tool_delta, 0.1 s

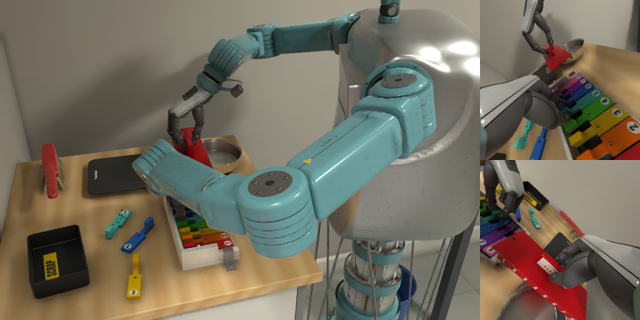R -125 536 1036, 0 100 0, -96 0 -29, 8, tips 16 34 125, 23 58 126, 7 57 126. L -125 597 821, 13 99 7, 27 3 -96, 3, tips 16 -34 124, 16 -60 125, 7 -44 66. Base. Camera 641, 0 49 87, 100 0 0

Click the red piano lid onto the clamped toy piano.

R500500500500500500492t500507498i500497499m499496498 L500500500500500500506t500504500i499496500m500500500 B500500500
